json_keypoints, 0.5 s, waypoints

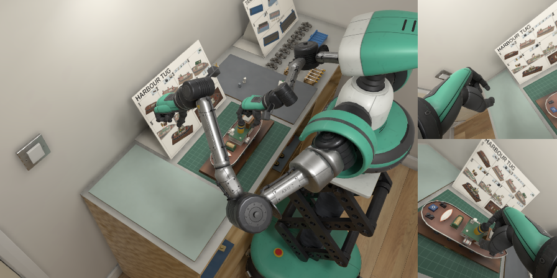R 365 64 159, 7 1 -100, 100 2 7, 20, tips 16 22 124, 15 71 125, 7 43 74, -10 41 65, -21 39 59. L 472 354 365, -1 -1 -100, -100 0 1, 9, tips 15 -30 124, 15 -64 125, 6 -43 74, -10 -40 66, -22 -39 59. Base. Camera -7 900 1155, 35 -53 -77, -84 -55 0
{"right": {"points": [356.9, 63.3, 278.8, 345.3, 64.0, 157.7, 385.1, 64.8, 160.5], "thumb": [15.5, 22.2, 124.3], "index": [14.9, 71.0, 125.1], "middle": [6.7, 43.3, 74.1], "ring": [-9.9, 40.5, 65.5], "little": [-21.4, 39.0, 59.0]}, "left": {"points": [472.3, 354.5, 485.2, 457.1, 353.5, 365.3, 486.2, 353.6, 365.1], "thumb": [14.7, -29.7, 124.4], "index": [15.1, -64.3, 125.4], "middle": [6.4, -43.2, 74.2], "ring": [-9.6, -40.3, 65.6], "little": [-21.5, -39.1, 59.5]}, "base": [0.0, 0.0, 0.000]}

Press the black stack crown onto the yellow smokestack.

{"right": {"points": [358.1, 63.8, 268.1, 344.7, 63.6, 147.3, 383.8, 64.5, 149.3], "thumb": [14.5, 23.2, 124.3], "index": [15.3, 70.6, 125.5], "middle": [6.6, 43.2, 73.6], "ring": [-10.0, 40.3, 65.2], "little": [-21.1, 39.2, 58.9]}, "left": {"points": [473.5, 354.8, 484.7, 458.0, 353.8, 364.8, 487.5, 353.9, 364.6], "thumb": [14.7, -29.2, 124.6], "index": [15.1, -64.7, 125.4], "middle": [6.3, -43.3, 74.4], "ring": [-9.7, -40.5, 64.9], "little": [-21.3, -39.1, 59.3]}, "base": [0.0, 0.1, 0.000]}
